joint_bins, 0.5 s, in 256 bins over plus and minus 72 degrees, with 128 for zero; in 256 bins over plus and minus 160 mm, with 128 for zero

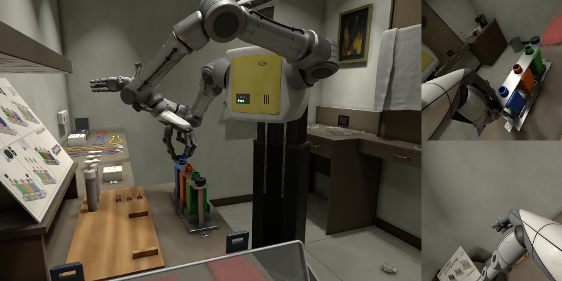R joints -28 45 55 113 -79 43 -123, 411 -560 375, 76 65 -4, 65 -76 -9, 104, tips 9 -10 133, 25 112 135, 7 113 135, -11 113 131. L joints 113 6 -118 76 -44 86 10, 447 -76 138, 0 -1 -100, 53 -85 1, 17, tips 16 -34 134, 26 -65 135, 7 -69 135, -11 -47 60. Torso joints 723. Base. Camera 1032 572 361, -74 -65 -20, -66 75 -1

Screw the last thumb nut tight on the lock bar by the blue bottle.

128 128 128 128 128 128 128 255 128 128 128 128 128 128 128 128 128 128 128 128 139 127 138 154 76 118 79 6 127 130 129 128 127 129 128 127 128 128 128 128 128 128 128 128
